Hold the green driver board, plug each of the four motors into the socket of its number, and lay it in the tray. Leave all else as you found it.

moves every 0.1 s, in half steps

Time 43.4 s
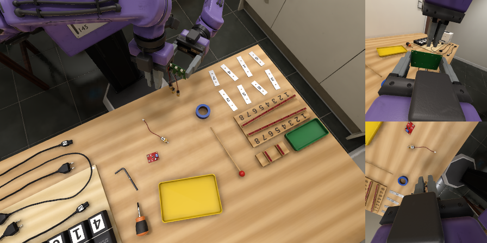C571 R473617316492598479406500535012e395558321 L488618331446500416416500554074e529604460

R464564465502430501500
R467564468502430501500
R468564471502430501500
R466564470500430500500
R466562470500430500500
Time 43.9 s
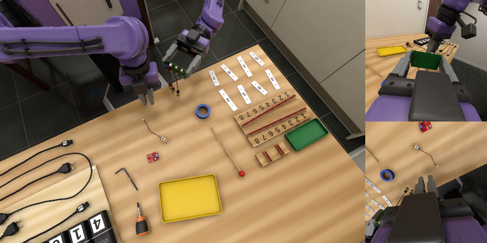C571 R466630309503598479401500483012e383563310 L488618331446500416416500554074e529604460

R466564472502430501500
R467566473502430501500
R466572472502430501500
R470576476500438500500
R477580481500454500500
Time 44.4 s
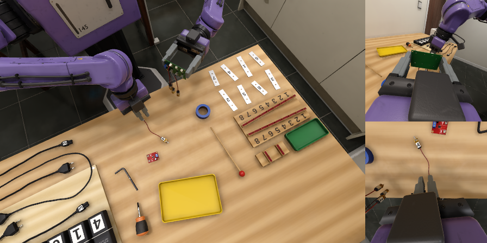C571 R459645303513598483422500438012e372571302 L488618331446500416416500554074e529604460

R486574491500474500500
R495556496500488500500
R498534499
R500514500
hold
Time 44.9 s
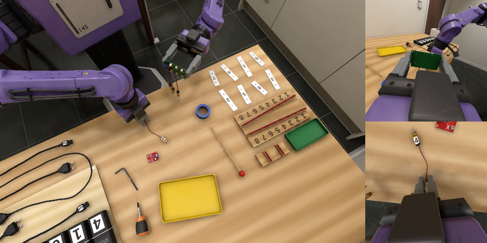C571 R458655303514598485427500432012e371576299 L488618331446500416416500554074e529604460

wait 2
R500504500
R499508502
R499516502500498500500
R501520503
R501522503
